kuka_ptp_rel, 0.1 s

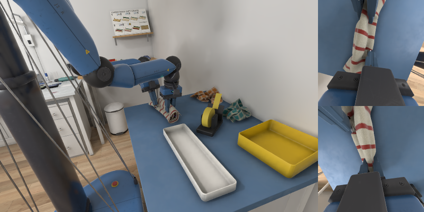R joints -26 16 73 9 -91 -71, 470 10 39, -9 13 -99, 99 12 -7, 17. L joints -2 -6 97 24 -85 -77, 418 112 41, 9 -41 -91, -98 -21 0, 0. Torso joints 753. Base. Camera 275 -688 397, 18 89 -42, 97 -24 -10

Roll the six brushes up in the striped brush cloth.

R: GRIP(8.4)
L: PTP_REL {A1 0.00, A2 0.02, A3 -0.30, A4 0.01, A5 0.26, A6 -0.12}
